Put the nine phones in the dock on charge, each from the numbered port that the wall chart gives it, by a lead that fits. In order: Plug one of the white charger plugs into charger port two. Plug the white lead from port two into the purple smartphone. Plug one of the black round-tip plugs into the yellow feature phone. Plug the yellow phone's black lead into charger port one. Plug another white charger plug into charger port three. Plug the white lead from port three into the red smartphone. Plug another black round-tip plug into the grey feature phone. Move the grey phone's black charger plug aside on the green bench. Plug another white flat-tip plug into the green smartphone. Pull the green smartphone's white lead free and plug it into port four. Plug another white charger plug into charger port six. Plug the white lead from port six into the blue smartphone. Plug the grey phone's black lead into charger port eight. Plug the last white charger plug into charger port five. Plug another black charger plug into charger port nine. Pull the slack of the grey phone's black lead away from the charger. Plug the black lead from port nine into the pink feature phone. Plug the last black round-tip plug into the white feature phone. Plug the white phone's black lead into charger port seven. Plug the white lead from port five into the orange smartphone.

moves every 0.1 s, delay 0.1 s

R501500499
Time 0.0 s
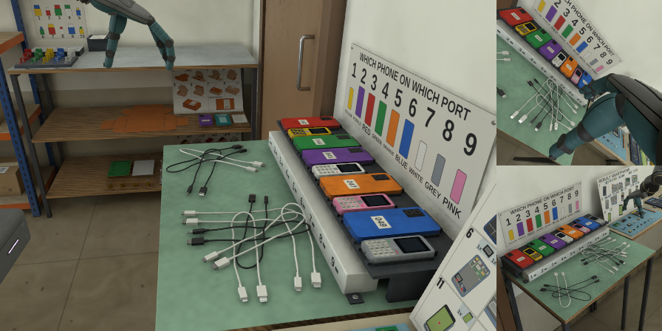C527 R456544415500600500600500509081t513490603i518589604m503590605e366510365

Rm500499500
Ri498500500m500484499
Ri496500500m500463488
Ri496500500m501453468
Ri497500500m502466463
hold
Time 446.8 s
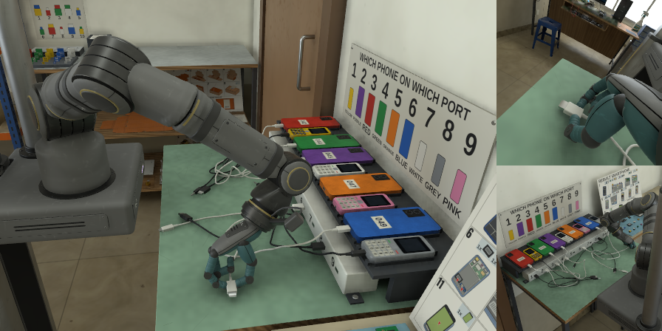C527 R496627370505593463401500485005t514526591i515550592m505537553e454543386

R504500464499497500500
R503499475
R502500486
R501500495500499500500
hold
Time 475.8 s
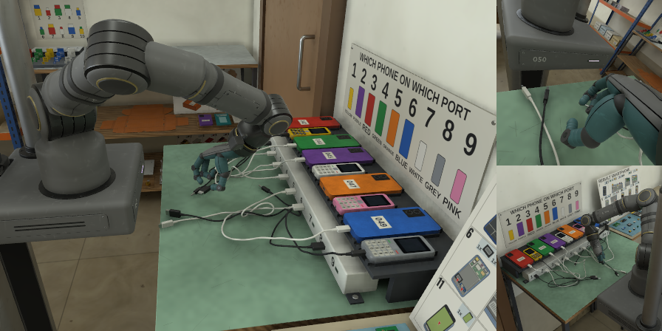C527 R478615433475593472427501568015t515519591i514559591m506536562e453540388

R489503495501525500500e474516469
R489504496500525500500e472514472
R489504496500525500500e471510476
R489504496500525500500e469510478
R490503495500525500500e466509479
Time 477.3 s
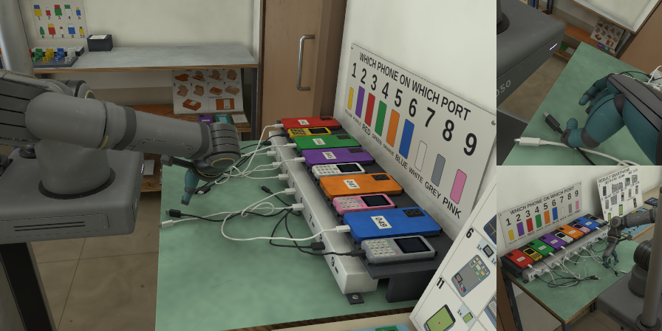C527 R468619430463593498496500600015t515520591i514558591m506536562e425548369

R492508494499514500500i501495500
R491510493499516500500t500503500i501495500
R491509493499516500500t500502500i500497500
R492509493499515500500t500502500
R494508495499511500500t500500499
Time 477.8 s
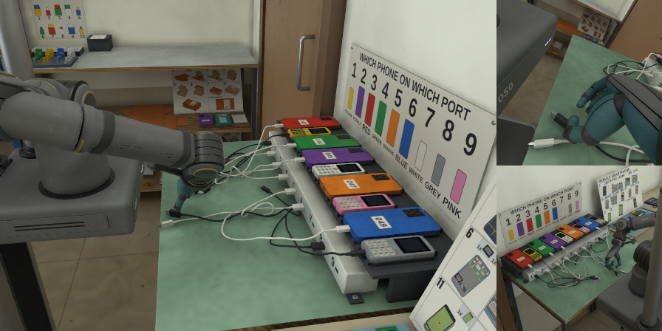C527 R465622428463593504515501599007t515525591i515552592m506536562e416547368

R497509497500507500500t500501498i501496498
R499509499500503500500t500501500i500500499
R500509500t500502500i500498499
R501506503t500501501i499502501
R502503506
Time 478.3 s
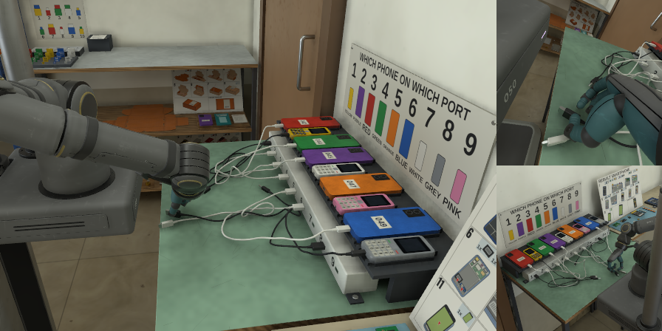C527 R463626427463593507523502597004t515527590i515551591m506536562e414547368

R503501508
R503500509
R503500509
R502501508
R502504506
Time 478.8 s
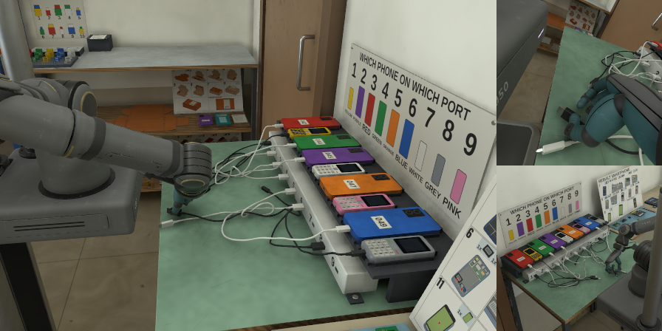C527 R464626430463593507523502597005t515527591i515552592m506536562e417547368

R501507503
R500507500
R500505498
hold
hold
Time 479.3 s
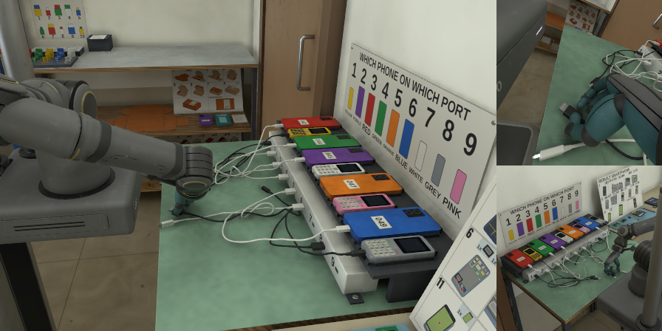C527 R464628431463593507523502597003t515528590i515552592m506536562e418548368

Rt499498501
Rt499497502
hold
Rt499496502
hold
Rt498496503
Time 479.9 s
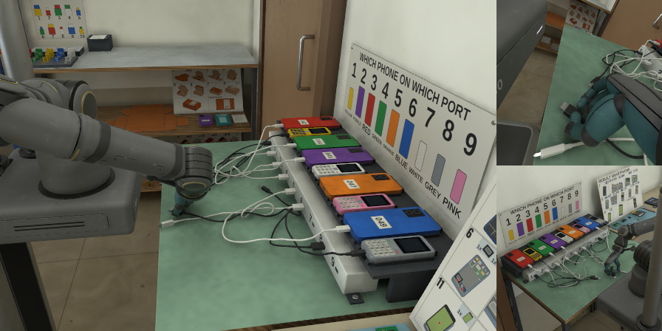C527 R464628430463593507523502597003t515528589i515552592m506536562e418548368

hold
Rt498495503
hold
hold
Rt498495503
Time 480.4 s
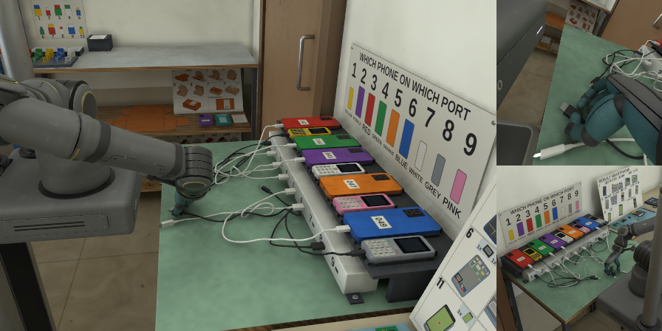C527 R464628431463593507523502597004t515528590i515552592m506536562e418548368

hold
R500502498
R500502497
R500503496t498494504
Re497505498
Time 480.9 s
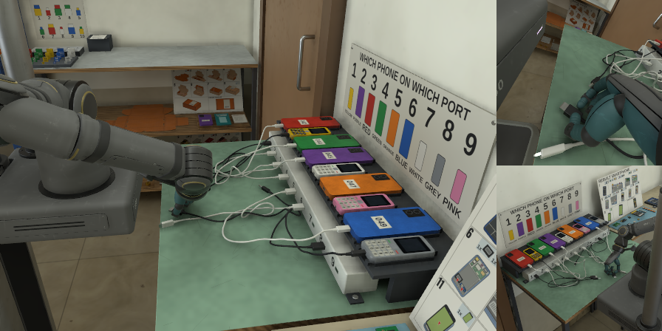C527 R464628430463593507523502597004t515528590i515552592m506536562e418548368

hold
hold
hold
Rt500502499
Rt501503498
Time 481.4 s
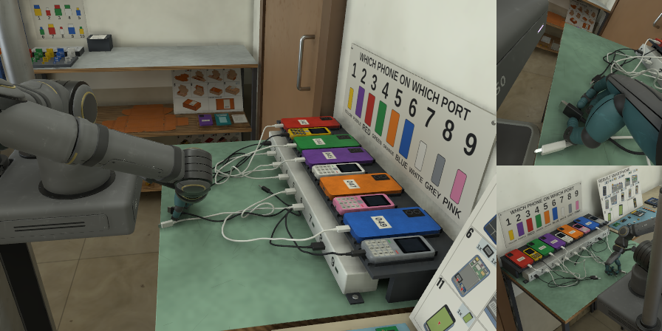C527 R464629430463593507523502597009t513523593i515552592m506536562e417549368

Rt501504497
hold
hold
hold
hold
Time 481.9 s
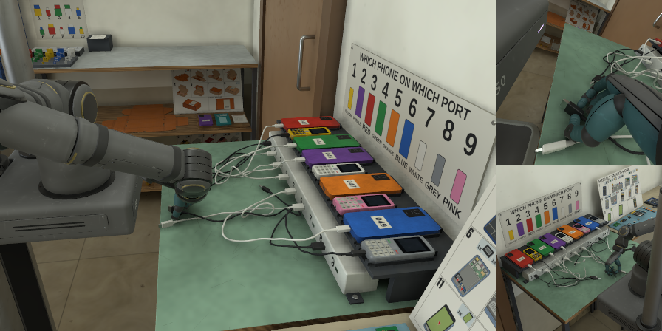C527 R464629429463593507523502597005t514526590i515552592m506536562e417549368

hold
R501500502
R501500503
hold
hold
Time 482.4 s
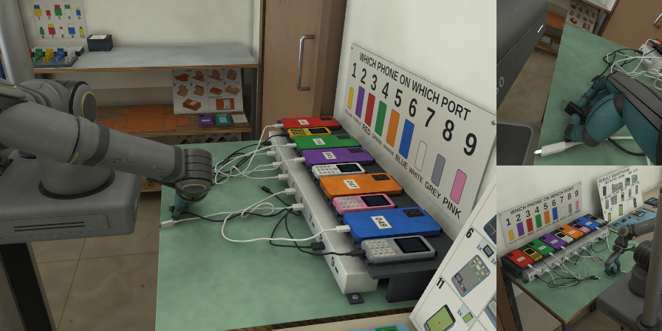C527 R464629430463593507523502597005t514526590i515552592m506536562e418549368

hold
hold
R501502500
R501503501
R501503501
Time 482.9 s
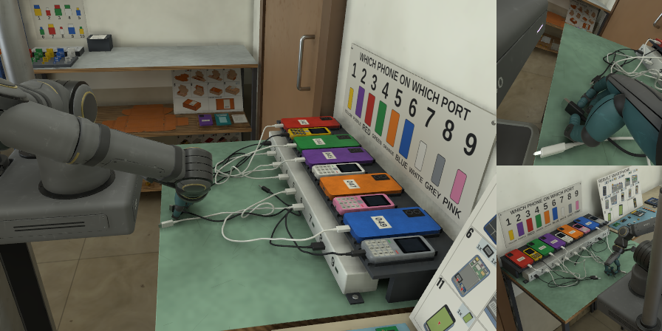C527 R464629430463593507523502597005t514526590i515552592m506536562e418549368

hold
hold
hold
hold
R501499500
R501498500i500497500
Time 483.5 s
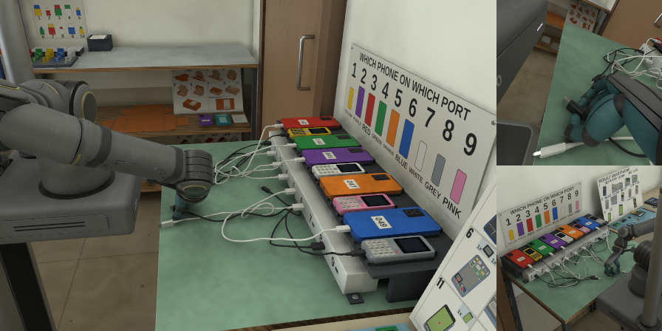C527 R464630430463593507523502597005t514526590i515552592m506536562e418549368

Rt501503500i501495500
Ri501495500
Rt500503500i500495500
Rt500498500i500497500
Rt500501499i500498498
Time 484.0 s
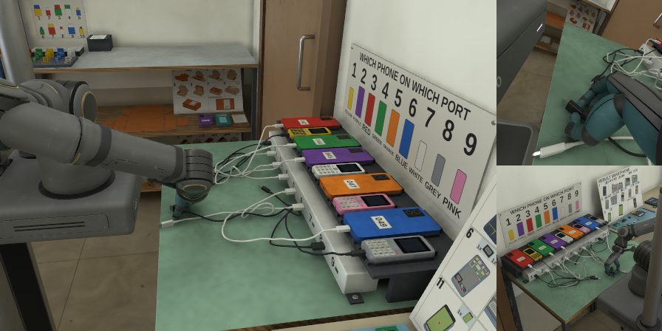C527 R464629430463593507523502597001t515528591i515547592m506536562e418549368

R500500500t501505497i501496496m500500498
Rt501508496i501494496m500500497
hold
Rt501507497i501494497m500500497
hold
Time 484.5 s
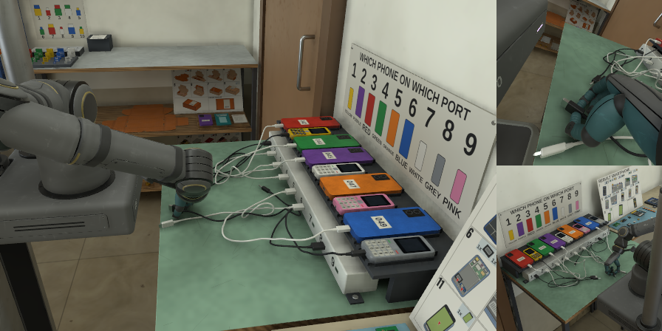C527 R464629430463593507523502597000t515529590i516546591m506536558e418549368

Rt501508497m500500497
Ri501493497
hold
Rm500500497
hold
hold
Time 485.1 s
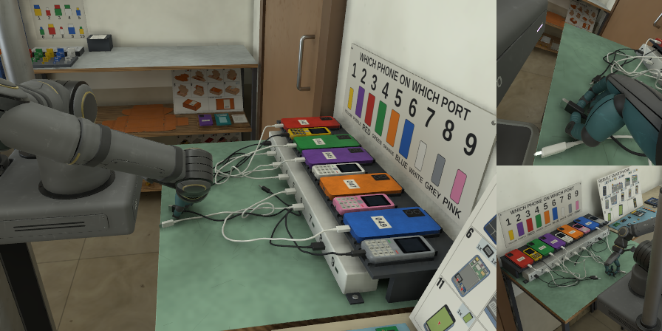C527 R464629430463593507523502597000t515529590i516546592m506536554e418549368

R501493498496498501500t501509495i502492495m500501499
R501486495491495502500t501510495i502491495
R502483491487489502500i501491494
R503485489486485502500t501511495i500490494
R504490489488484502500t502511495
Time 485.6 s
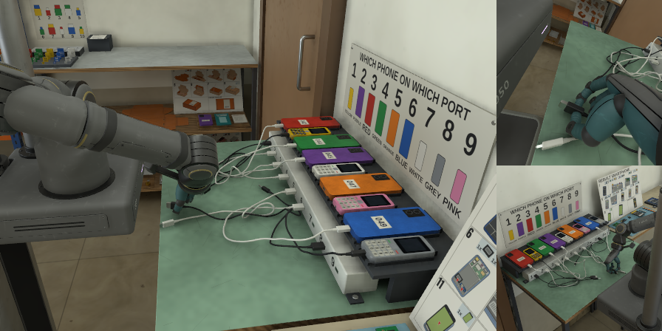C527 R464625427462592493513513598000t514530590i519545592m506537553e422543371

R503495490491485501500
R503498492493487500500
R503499492494487500500
R503499492495488500500
R502499493495488500500
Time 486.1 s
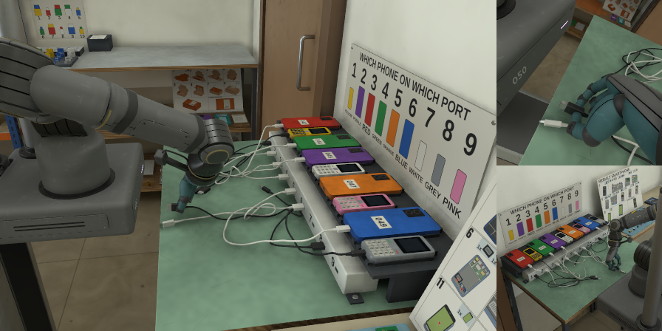C527 R466623423464590476494524597000t514530590i517546592m506537553e428540373

R502500492495488499500
R502500493494487499500
R503500492494488499500
R503499492494488499500e508498503
R503499493495488499500
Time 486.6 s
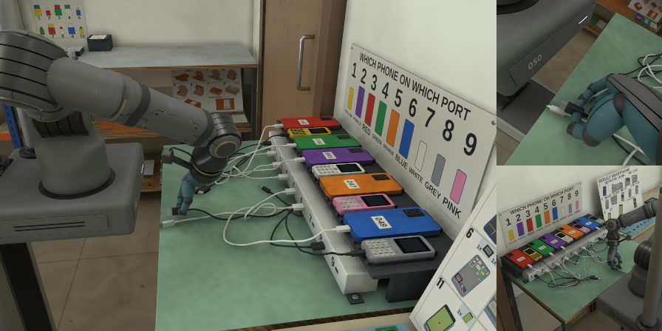C527 R467623420471588463478531592000t514530590i517546592m506537553e431538375

R502499493495487499500
R502500493495487499500
R502500492495488498500
R502500492495488498500
R502499492495488498500t504511495i501489493
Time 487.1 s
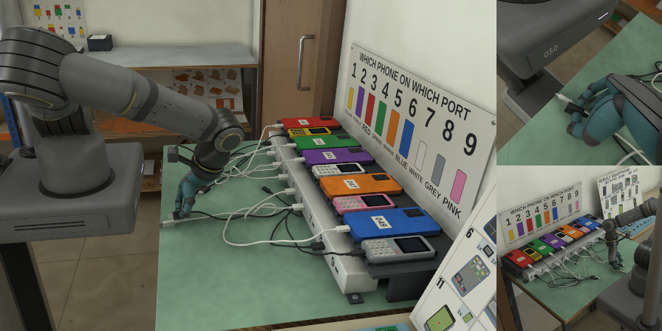C527 R468623416480586453463538585000t514530590i517546592m506537553e434537377

R502499492495488498500
R502499492495488498500
R502499493495488497500
R503500493495487497500
R504500492495487497500
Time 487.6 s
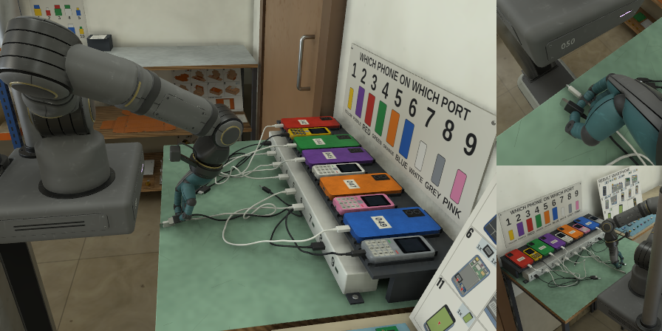C527 R469623413492583444451545574000t516530591i516546592m506537553e435534379

R504500491496487497500
R505499491496488497500
R505499491496488497500e498499501
R506500490497488497500e498500500
R507500490497488497500
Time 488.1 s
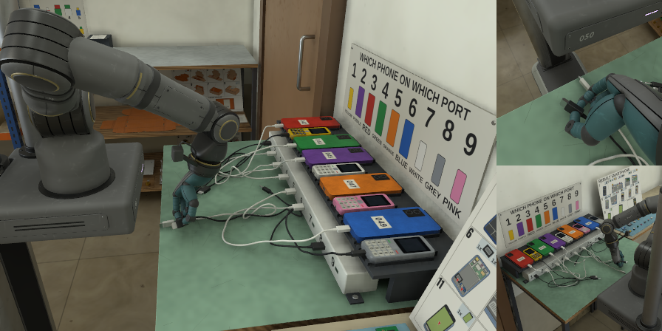C527 R471623409506579440441552562000t516530591i516546592m506537553e434533380

R508500490497487497500
R509500490497487497500
R509500490497487497500
R509499489498488497500
R509499489498488497500
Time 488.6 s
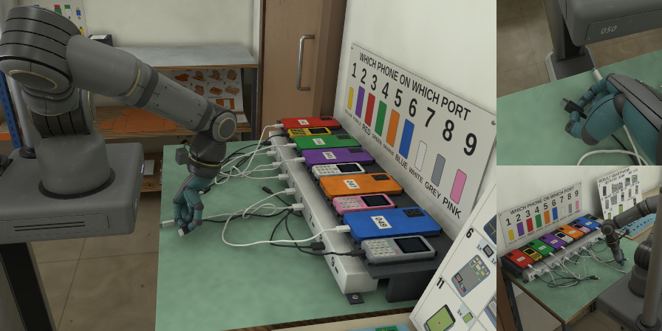C527 R475623405520577439433556549000t516530591i516545592m506537553e434532381

R509499489498487497500
R509500489498487497500
R509500489498487496500
R509500489498487496500
R510500489498487496500e493500497
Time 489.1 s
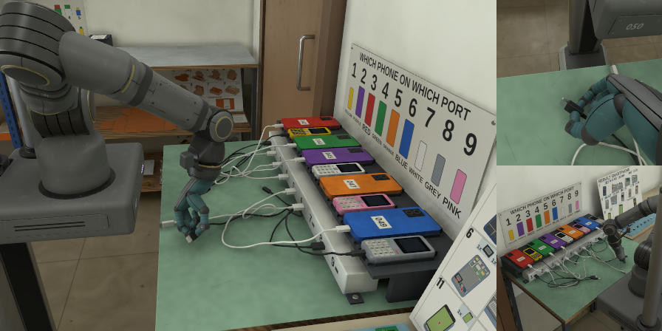C527 R479623400535574442428561535000t516530591i516546592m506537553e432531381

R512500486498484495500
R515500484498480494500
R515500485498480495500
R513499488498483496500
R512500491498486496500
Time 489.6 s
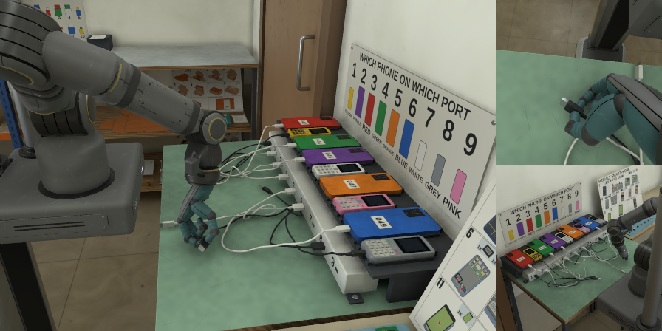C527 R485623395553570451426566515000t516530591i516546592m506537553e428530379

R511500492499487496500
R511500493499487495500
R511500494499486495500
R512500494499486494500e490502497
R512500494499486494500e490503496
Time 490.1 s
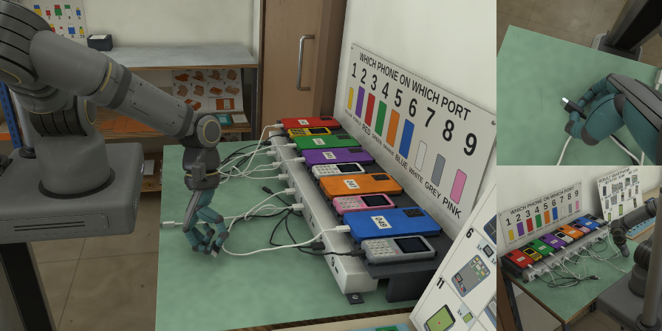C527 R490623392565565461430571500000t516530591i516546592m506537553e424530379

R512500494499487494500
R512499494499487494500
R512500495500487493500
R513500494500486494500
R516500492500483499500
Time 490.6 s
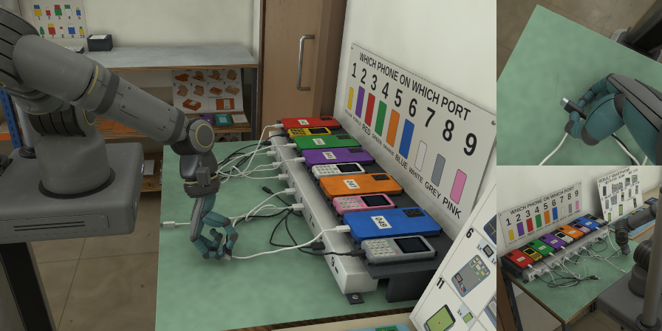C527 R495622390577558475437577487000t516530591i516546592m506537553e420531377

R519499490500480504500
R520499490499480508500
R519499492499483509500
R513500495499489507500
R507500497
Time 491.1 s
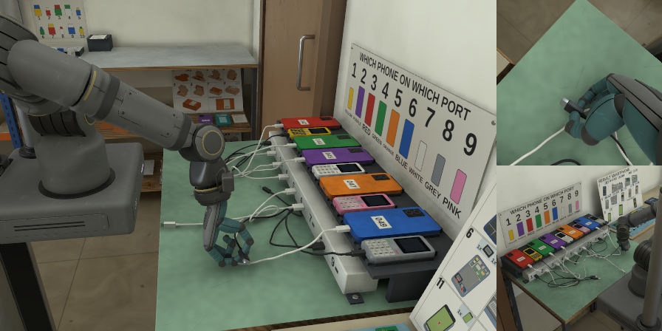C527 R502622388576565493436571471000t516530591i516546592m506537553e422533376

R502500499500498501500
hold
hold
Rt501511493
R501500499500499500500
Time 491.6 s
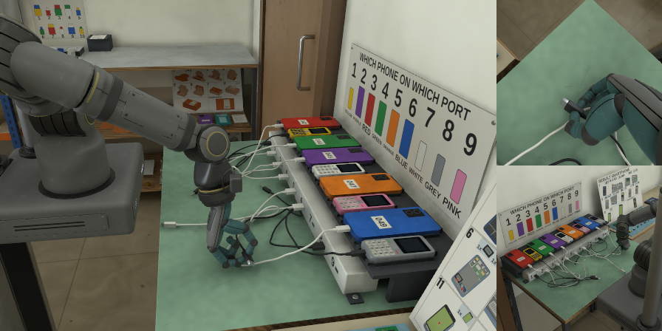C527 R503622387575565494436571470000t516530591i516546592m506537553e422533376

R504500494500495499500e495506496
R507499488501491498500
R508499485502489496500
R508499486503489494500
R507500487503489493500
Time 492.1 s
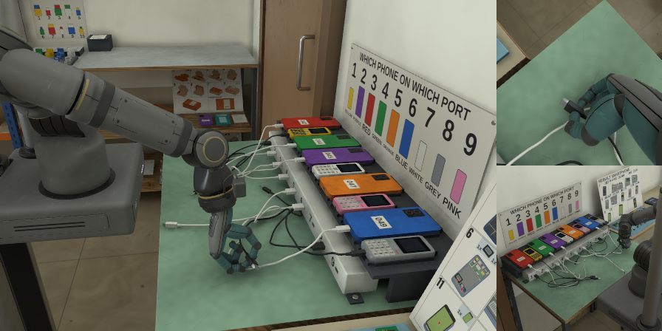C527 R505622384578563504442574464000t516529591i516546592m506537553e418536374

R507500488503489493500
R507500488503489493500
R508500488503489493500
R508500488504488493500
R508500488503488494500
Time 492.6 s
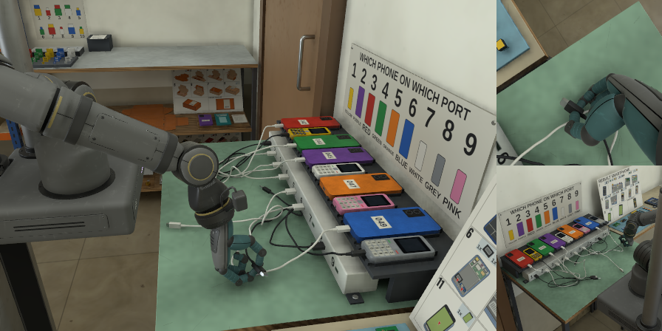C527 R508622379582555519456580460000t516529591i516546592m506537553e412540371

R510501486501485498500
R513501484499483502500
R513501485496483506500
R512501487495486507500
R507501492496490506500
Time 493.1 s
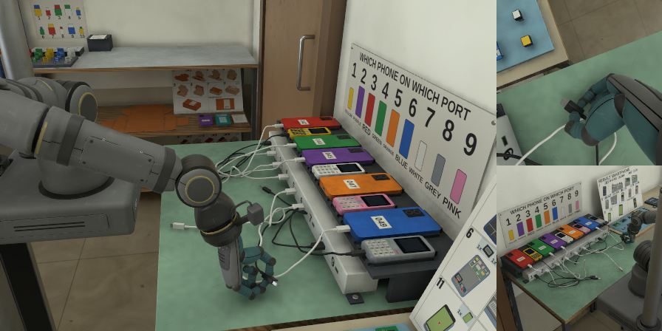C527 R512623374574557535464579450000t516529591i516546592m506537553e413546368

hold
hold
hold
hold
hold
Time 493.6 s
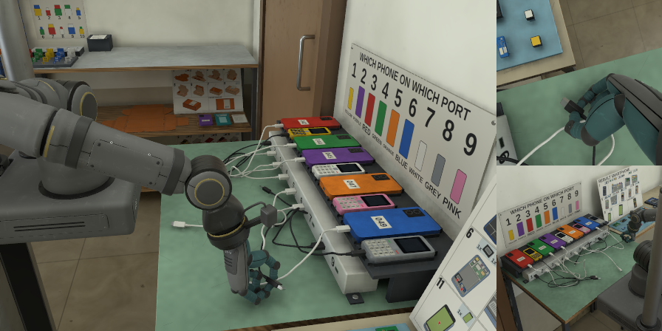C527 R513623373571560538464577447000t516529591i516546592m506537553e415547368

hold
hold
Rt500511493
hold
hold
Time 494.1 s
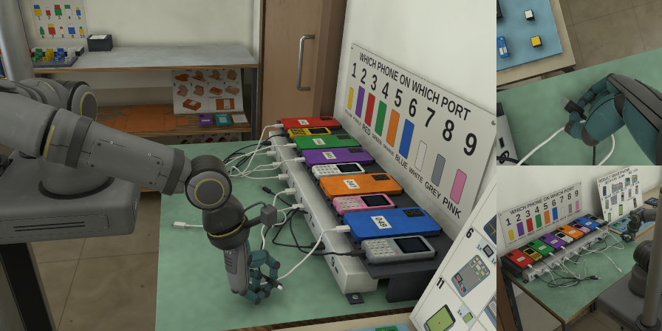C527 R513623373571560538464577447000t516529591i516546592m506537553e415547368

R501500498500506500500
R501500495500512500500t500510495i502491494
R501500493500519500500t499508496i501492495e506493503
R501500492500523500500t499507496i501493496
R501501491500525500500i501494496
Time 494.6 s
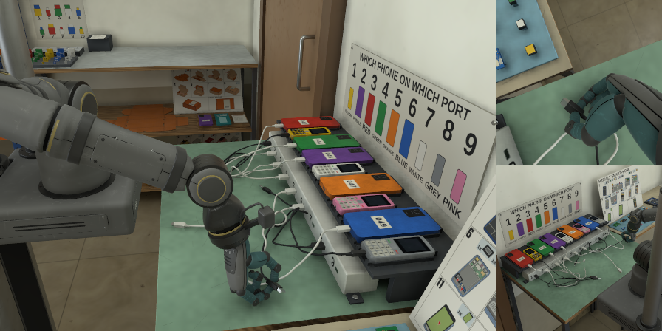C527 R513623371576560525455577454000t515529591i515546592m506537553e416545369

R501501491499525501500t500506497
R502502492497524503500i501495497
R501503493496522506500
R501504495495518509500
R501504497494514510500
